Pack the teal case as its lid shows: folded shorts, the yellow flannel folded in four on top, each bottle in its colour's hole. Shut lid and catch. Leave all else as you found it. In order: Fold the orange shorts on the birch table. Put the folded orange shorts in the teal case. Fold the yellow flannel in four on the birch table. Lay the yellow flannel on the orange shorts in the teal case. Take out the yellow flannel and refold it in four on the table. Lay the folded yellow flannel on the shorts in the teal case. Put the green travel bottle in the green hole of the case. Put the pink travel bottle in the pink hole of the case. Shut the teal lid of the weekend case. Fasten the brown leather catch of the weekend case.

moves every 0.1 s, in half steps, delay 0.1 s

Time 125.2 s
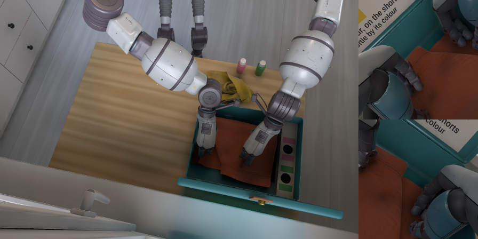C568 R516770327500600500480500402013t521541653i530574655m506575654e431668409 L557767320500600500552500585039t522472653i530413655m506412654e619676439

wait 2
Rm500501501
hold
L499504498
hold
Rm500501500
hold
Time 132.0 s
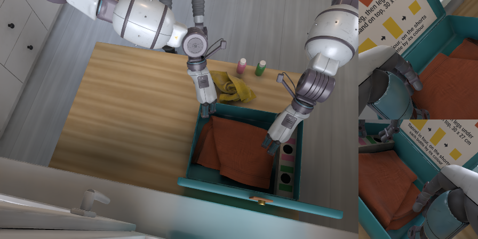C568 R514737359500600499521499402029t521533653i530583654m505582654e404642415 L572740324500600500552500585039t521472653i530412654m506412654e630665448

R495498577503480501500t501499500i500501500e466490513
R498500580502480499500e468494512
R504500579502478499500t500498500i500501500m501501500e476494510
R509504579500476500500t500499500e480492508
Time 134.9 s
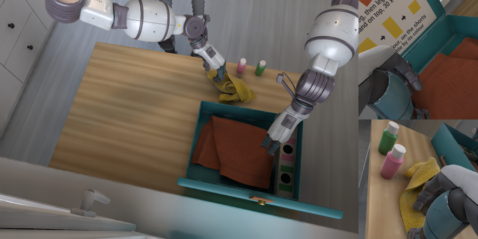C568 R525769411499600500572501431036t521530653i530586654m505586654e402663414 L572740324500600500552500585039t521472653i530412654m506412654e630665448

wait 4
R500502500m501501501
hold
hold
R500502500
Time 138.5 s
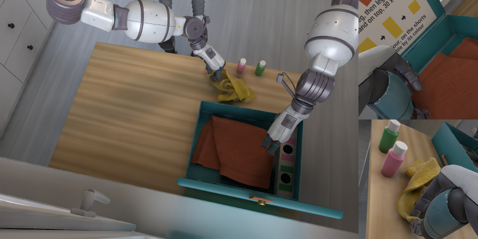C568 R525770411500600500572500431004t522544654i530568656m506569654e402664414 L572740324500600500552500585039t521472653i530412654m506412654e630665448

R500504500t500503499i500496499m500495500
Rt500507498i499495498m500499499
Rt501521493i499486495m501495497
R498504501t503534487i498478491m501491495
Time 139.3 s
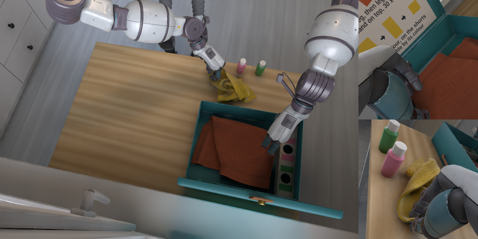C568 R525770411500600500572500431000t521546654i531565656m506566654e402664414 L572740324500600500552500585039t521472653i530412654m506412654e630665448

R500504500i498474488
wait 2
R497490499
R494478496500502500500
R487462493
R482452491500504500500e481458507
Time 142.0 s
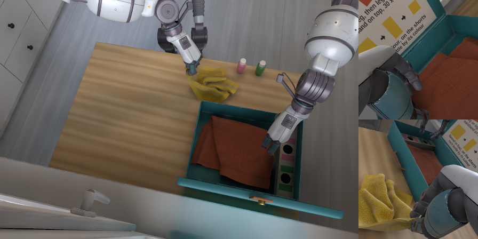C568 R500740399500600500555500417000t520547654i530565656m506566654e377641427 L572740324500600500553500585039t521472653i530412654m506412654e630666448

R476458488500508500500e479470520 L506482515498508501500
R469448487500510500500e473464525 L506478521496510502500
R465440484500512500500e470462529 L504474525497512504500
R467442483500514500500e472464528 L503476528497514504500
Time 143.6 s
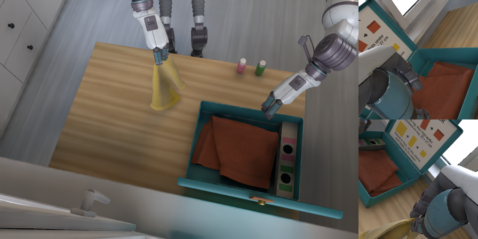C568 R475696383500600500526500403000t520547654i530565656m507566654e361619447 L571720348489599491578514560039t521472653i530412654m506412654e644665468

R471442470500510500500e484504513 L475476551497518508500
R469444471500510500500e482514509 L473474552497518508500
R470448473500510500500e488504508 L467476553496520509500
R473448473500510500500e497488511 L464478552496522509500
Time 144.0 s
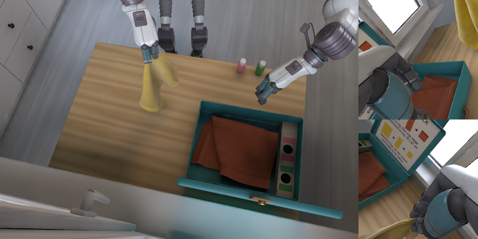C568 R470686378500600500520500402000t520547654i530565655m507566654e358619450 L567716357483598490584520550039t521472653i530412654m506412654e648666474

R477450478500510500500 L459484552497522511500
R481454481501510502500e499498503 L458488551497520511500e506504515
R484458481499510503500e497510495 L454488546497518511500e506502512
R484464481498510501500 L450490543497518511500e504502507
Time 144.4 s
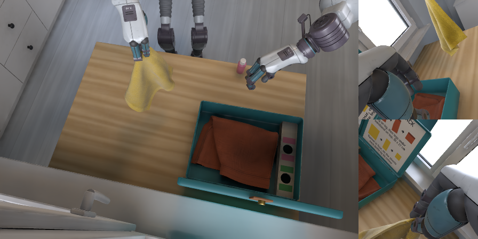C568 R464675372500600501513501401000t519547654i530565655m507566654e357618451 L557711369474596489589528535039t521472653i530412654m506412654e650667478

R486470485500508500500 L445494542497518513500
R490470489500508500500 L448494538499516512500
R495476494 L455496530498512510500
R497486495500504500500 L468498521499508507500
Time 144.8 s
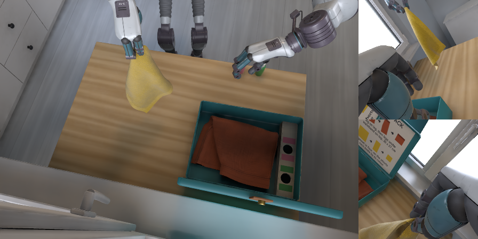C568 R462668370500600500507500400000t519547654i530565655m507566654e357618451 L546710377466594491590535524039t521472653i530412654m506412654e650669479

R498494496 L481500512
hold
hold
hold
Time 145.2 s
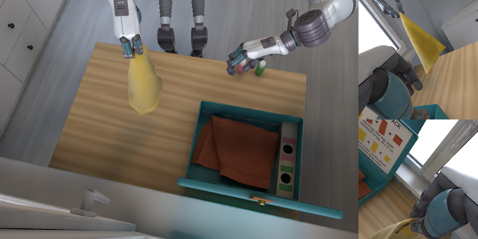C568 R461667369500600500506500400000t519547654i530565655m507566654e357617451 L543710379464593491590538522039t521472653i530412654m506412654e650670479

hold
hold
hold
L500498500
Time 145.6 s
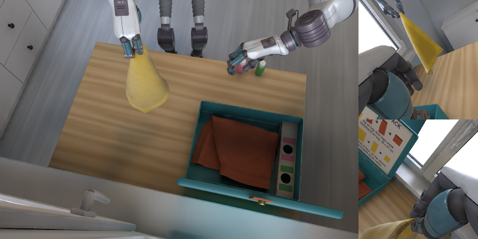C568 R461667369500600500506500400000t519547654i530565655m507566654e357617451 L543710379463593491590538522039t521472653i530412654m506412654e650670479

hold
hold
hold
hold
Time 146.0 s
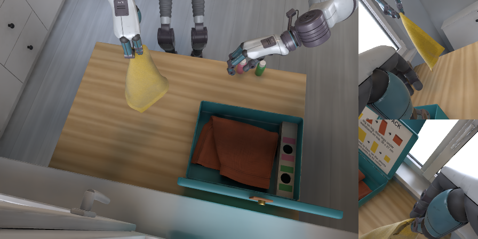C568 R461667369500600500506500400000t519547654i530565655m507566654e357617451 L543709379463593491590538522039t521472653i530412654m506412654e650670479

hold
hold
hold
hold
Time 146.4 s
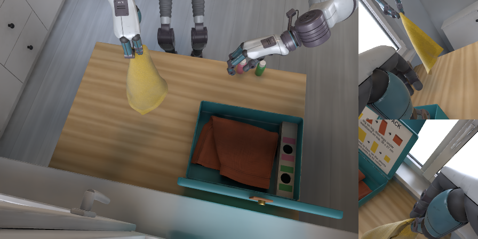C568 R461667369500600500506500400000t519547654i530565655m507566654e357617451 L543709379463593491590538522039t521472653i530412654m506412654e650670479

hold
hold
hold
hold
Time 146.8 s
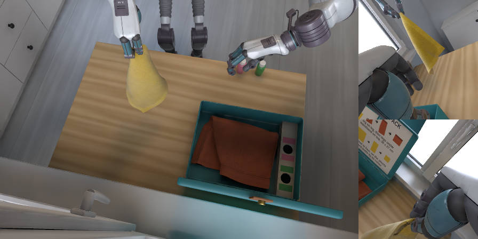C568 R461667369500600500506500400000t519547654i530565655m507566654e357617451 L543709379463593491590538522039t521472653i530412654m506412654e650670479

hold
hold
hold
hold
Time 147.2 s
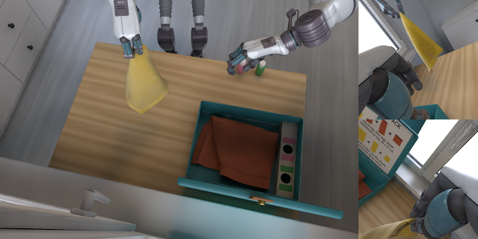C568 R461667369500600500506500400000t519547654i530565655m507566654e357617451 L543709379463593491590538522039t521472653i530412654m506412654e650670479

hold
hold
hold
hold
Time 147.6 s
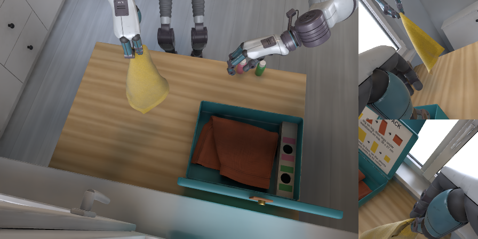C568 R461667369500600500506500400000t519547654i530565655m507566654e357617451 L543709379463593491590538522039t521472653i530412654m506412654e650670479

hold
hold
hold
hold
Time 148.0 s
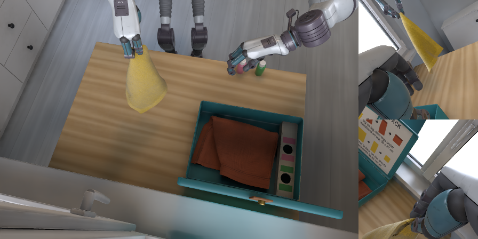C568 R461667369500600500506500400000t519547654i530565655m507566654e357617451 L543709379463593491590538522039t521472653i530412654m506412654e650670479

hold
hold
hold
hold
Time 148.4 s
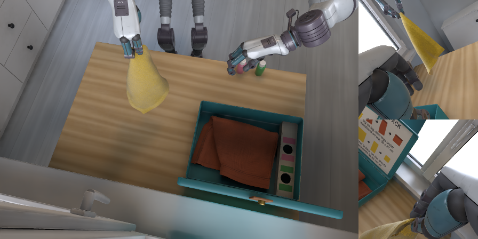C568 R461667369500600500506500400000t519547654i530565655m507566654e357617451 L543709379463593491590538522039t521472653i530412654m506412654e650670479

hold
hold
hold
hold
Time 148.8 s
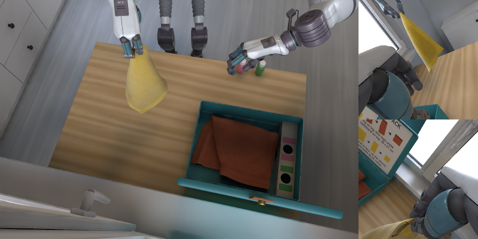C568 R461667369500600500506500400000t519547654i530565655m507566654e357617451 L543709379463593491590538522039t521472653i530412654m506412654e650670479

hold
hold
hold
hold
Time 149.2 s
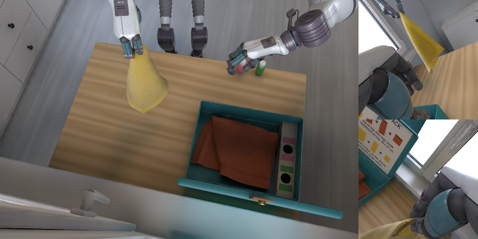C568 R461667369500600500506500400000t519547654i530565655m507566654e357617451 L543709379463593491590538522039t521472653i530412654m506412654e650670479

hold
hold
hold
hold
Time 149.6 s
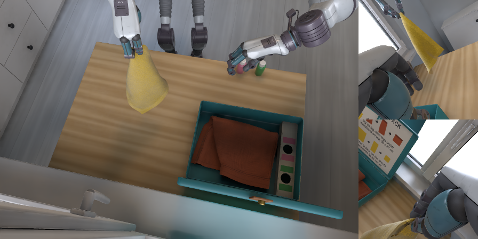C568 R461667369500600500506500400000t519547654i530565655m507566654e357617451 L543709379463593491590538522039t521472653i530412654m506412654e650670479

hold
hold
hold
hold
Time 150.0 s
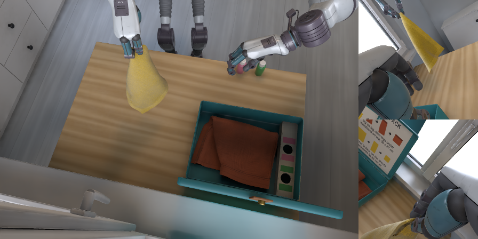C568 R461667369500600500506500400000t519547654i530565655m507566654e357617451 L543709379463593491590538522039t521472653i530412654m506412654e650670479

hold
hold
hold
hold
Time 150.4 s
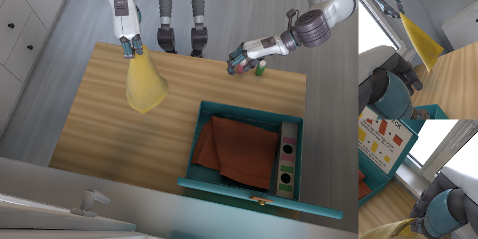C568 R461667369500600500506500400000t519547654i530565655m507566654e357617451 L543709379463593491590538522039t521472653i530412654m506412654e650670479

hold
hold
hold
hold
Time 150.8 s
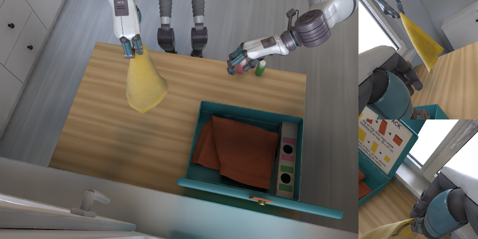C568 R461667369500600500506500400000t519547654i530565655m507566654e357617451 L543709379463593491590538522039t521472653i530412654m506412654e650670479

hold
R502500508500506500500
R506500515500514500500
R511502526500522500500e514494488
R517504534500528500500e519502479
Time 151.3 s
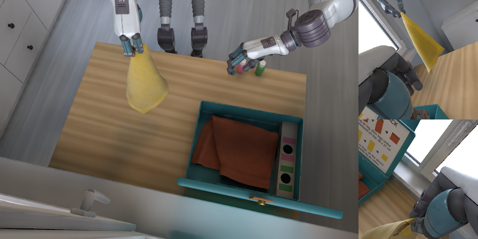C568 R462667371500600500499500400000t519547654i530565655m507566654e358617451 L543709379463593491590538522039t521472653i530412654m506412654e650670479

R519506537500530500500
R519510537501530502500
R519506537501532502500 L500500500
R518508540501532502500
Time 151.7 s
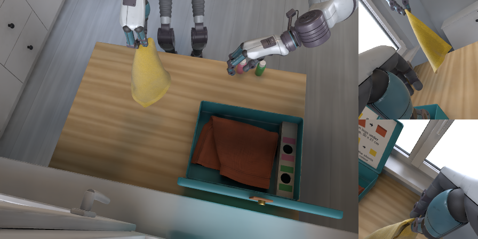C568 R465668377500600500481500402000t519547654i530565655m507566654e362615448 L543710379463593491590538522039t521472653i530412654m506412654e650669479

R518510540500532500500
R518512540500530500500
R518514540501530502500e537474485
R518514540501530502500
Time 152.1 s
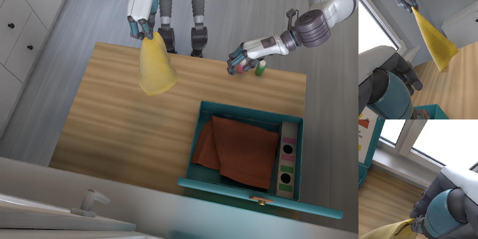C568 R469671387500600499458500409000t519547654i530564655m507566654e368612444 L543709379463593491590538522039t521472653i530412654m506412654e650669479

R518514540503530501500
R519512542502530499500e542478485
R521514545502532499500e549464491
R521516550501532502500e552462491
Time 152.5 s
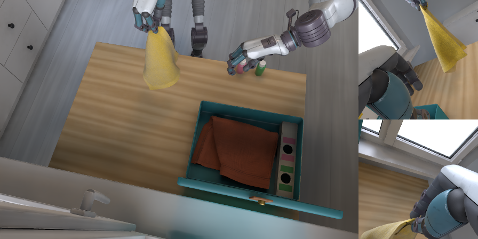C568 R473673395500600500439500421000t519547654i530564655m507566654e376607441 L543709379463593491590538522039t521472653i530412654m506412654e650669479

R526520554501530502500e554472486
R527522556501530502500
R526524554502532499500
R522526552502532499500
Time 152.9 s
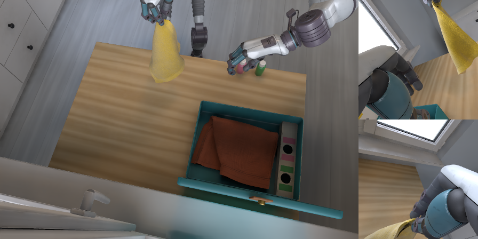C568 R478677406500600499423499436000t518547654i530564655m507566654e387601439 L543709379463593491590538522039t521472653i530412654m506412654e650669479

R519528546503530501500
R516528536503530501500
R507532519502526499500
R496536500502522499500
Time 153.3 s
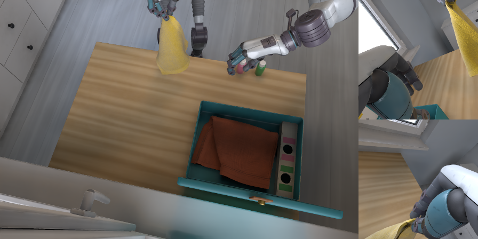C568 R481683415500600499411500454000t518547654i530564655m507566654e396600435 L543709379463593491590538522039t521472653i530412654m506412654e650669479

R477538478e494518492
R464536460
R456534453
R455534451
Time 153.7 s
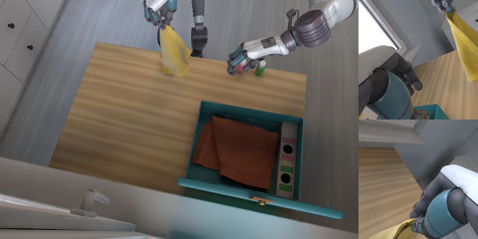C568 R476691410500600500408500460000t518547654i530564655m507566654e395604433 L543709379463593491590538522039t521472653i530412654m506412654e650669479

R457532450
R457532450
R457530450
R455530451e470520507
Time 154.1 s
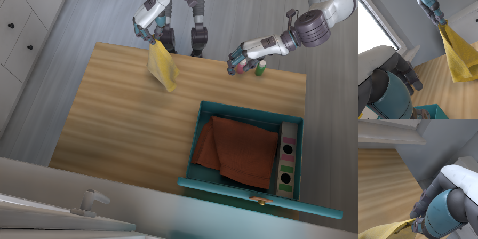C568 R469697401500600501408500460000t518547654i530564655m507566654e387610433 L543709379463593491590538522039t521472653i530412654m506412654e650669479

R456532453e474516507
R457534452e475520504
R460536453
R458540454
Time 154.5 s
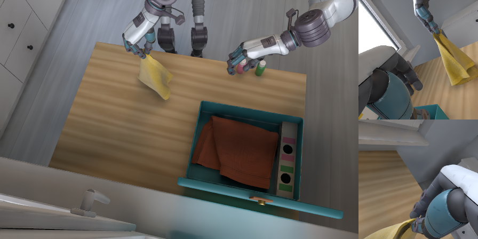C568 R460703391500600501408500460000t518547654i530564655m507566654e381615434 L543709379463593491590538522039t521472653i530412654m506412654e650669479

R459542456
R460544457
R463544458
R463546458
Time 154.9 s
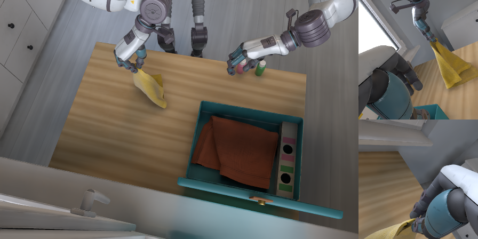C568 R450713381500600501408500460000t518547654i530564655m507566654e377621434 L543709379463593491590538522039t521472653i530412654m506412654e650669479

R463546458e490522498
R463548458e487528497
R463546458e483538497
R463546458e482546496
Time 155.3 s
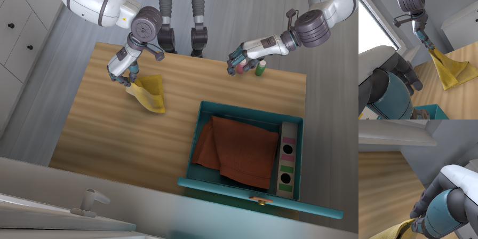C568 R444721374500600501408500460000t518547654i530564655m507566654e374627433 L543709379463593491590538522039t521472653i530412654m506412654e650669479

R463548458e487538496
R463544458e492524497
R463546458
R463548458
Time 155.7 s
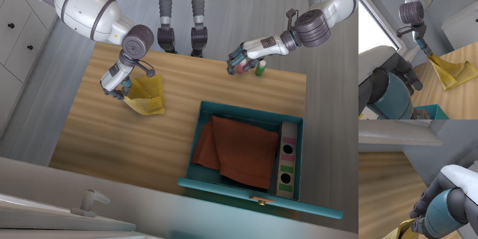C568 R435732364500600501408500460000t518547654i530564655m507566654e371634432 L543709379463593491590538522039t521472653i530412654m506412654e650669479

R463546458
R461546459
R461546459
R463546458e500522496
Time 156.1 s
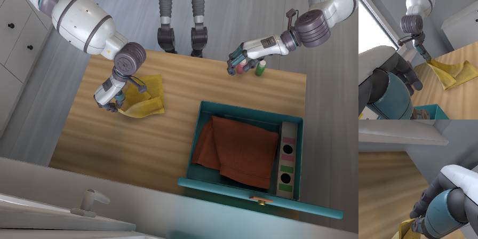C568 R429741356500600501408500460000t518547654i530564655m507566654e370640431 L543709379463593491590538522039t521472653i530412654m506412654e650669479

R462544457
R462542457
R461540455
R460544457
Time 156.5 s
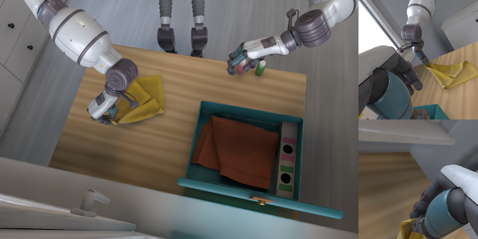C568 R421750347500600501408500460000t518547654i530564655m507566654e370646430 L543709379463593491590538522039t521472653i530412654m506412654e650670479

R459542456e509522491
R462540457
R469530462
R476526476
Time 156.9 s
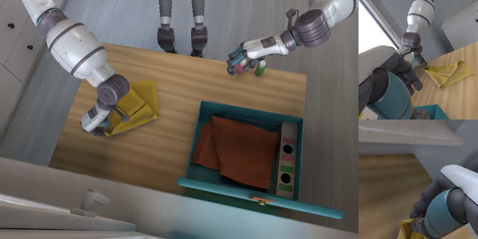C568 R412759337500600501408501460000t518547654i530564655m507566654e372651428 L543709379463593491590538522039t521472653i530412654m506412654e650669479

R488510486
R495504496
hold
hold
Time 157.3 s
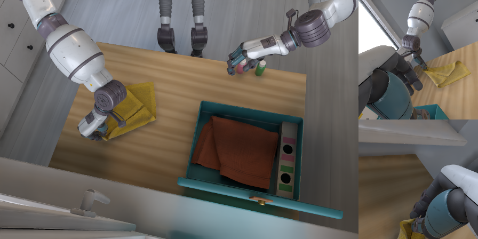C568 R410762335500600500408500460000t518547654i530564655m507566654e373654428 L543709379463593491590538522039t521472653i530412654m506412654e650669479

hold
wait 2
R497506499
R495512496
R491522491
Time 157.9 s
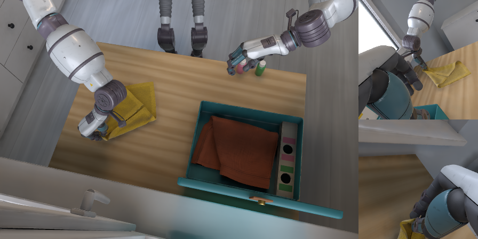C568 R409762335500600500408500460000t518547654i530564655m507566654e373654428 L543709379463593491590538522039t521472653i530412654m506412654e650669479

R491528487498502501500
R492526488
R494520492
R495508496
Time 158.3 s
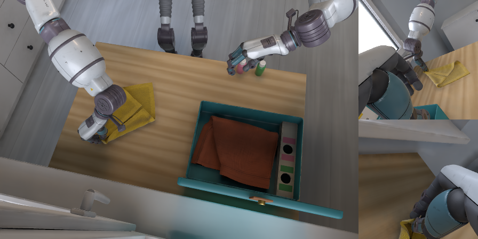C568 R408767333500600500408500461000t518547654i530564655m507566654e374658426 L543709379463593491590538522039t521472653i530412654m506412654e650669479

hold
hold
hold
Ri499476488
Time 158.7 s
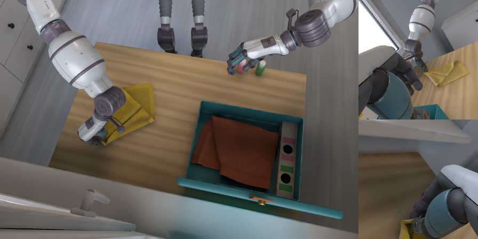C568 R407768332500600500408500461000t518547654i530564655m507566654e374658426 L543709379463593491590538522039t521472653i530412654m506412654e650669479

Rt506524490i499488494m500497497
Rt504499497i500511500m499512499
Rt503480500i501523500m499517500
Rt504476500i500523500m500517500
Rt502477501i500520499m500516501
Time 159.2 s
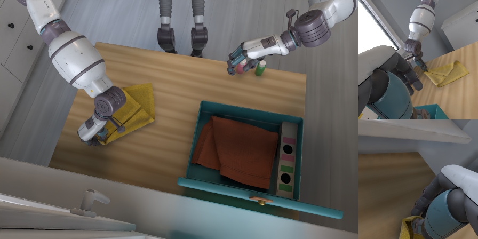C568 R407768332500600500408500461009t520545652i530573655m506576654e374658426 L543709379463593491590538522039t521472653i530412654m506412654e650669479

Rt500491500i500508499m500509500
Rt500499500i500502499m500504500
Ri500499500
hold
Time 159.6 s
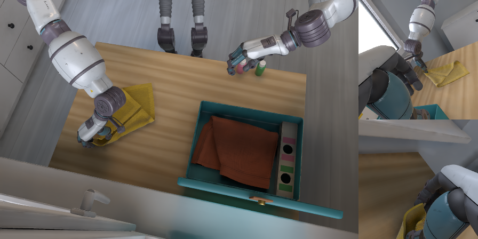C568 R407768332500600500408500461045t522525653i530591654m506590654e374658426 L543709379463593491590538522039t521472653i530412654m506412654e650669479

hold
Ri500501500
Rt500504500i500499500m500499500
Rt500508499i500496499m500498499
Rt500509499i500495500
Rt500506499m500498500
Rt500501500
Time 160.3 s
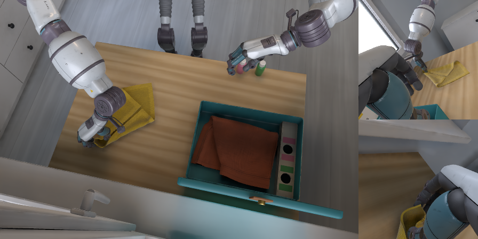C568 R407768332500600500408500461034t522533652i530587654m506589653e374658426 L543709379463593491590538522039t521472653i530412654m506412654e650669479

Rt500492501i500504500m500502501
hold
hold
hold
R499492498500498500500 L489506497501496497500i500499501
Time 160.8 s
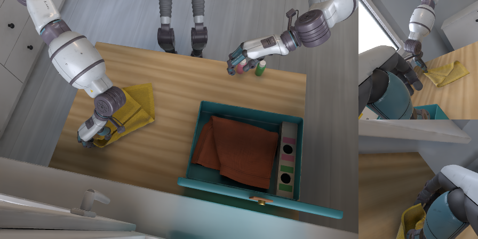C568 R407768332500600500408500461043t522527653i530590654m506590654e374658426 L543709379463593491590538522039t521472653i530412654m506412654e650669479

R499484498500494500500m500499500 L478514491502490495500i500500501
R496472497500492500500i500499500 L460522484503484492500i500501500
R497466499500492500500t500501500 L451526480502478490500m500501500
R499462498500492500500t500502500i500500501 L445526481503474489500
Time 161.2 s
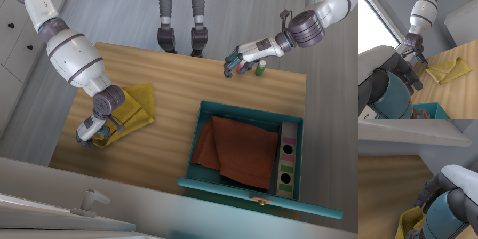C568 R407765332500600500409499458044t522526653i530590654m506590654e373657427 L539712377467594490590534528039t521472653i529412655m506412654e649669476

R497464499502490499500t500506500i500498500m500499500 L445526481503474489500e482474464
R496466500502486499500t500499500i500501500m500501500 L448526482503476489500e476472458
R496468502500482500500t500503500i500497500m500498500 L446526483503480492500e473476456
R496474505500476500500t499498500i500499500m500499500 L446526483504482494500e469482453
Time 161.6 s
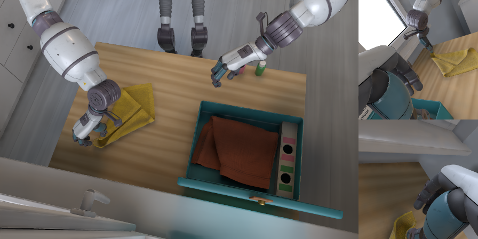C568 R406757332500600500413500452039t522530653i530589654m506589654e369653430 L529718373476597489586526544038t521472653i529413654m506413654e645665468

R494472505500472500500i500499500 L446524483504484494500t500499500i500501500e469484453
R490474507500472500500 L447524484504484494500e466486452
R489476510500472500500 L448524486504484494500e465488453
R486474512500472500500 L449522484504484494500
